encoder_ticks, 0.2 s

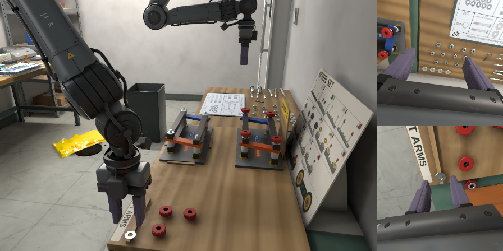R joints -46 38 13 82 -41 -27 131, 78 -529 854, 0 0 -100, 100 2 0, 39. L joints -24 0 2 125 2 -101 -5, 292 262 1049, 0 0 -100, 0 100 0, 94. Torso joints 698. Base. Camera 298 -998 1267, -17 91 -38, 98 19 -1
1527,2484,2196,2984,1581,1737,3537,39,1777,2043,2073,3471,2076,895,1995,94,698,0,0,2048

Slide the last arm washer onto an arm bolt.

1561,2477,2172,2938,1599,1746,3511,39,1778,2043,2074,3471,2076,895,1995,94,698,0,0,2048
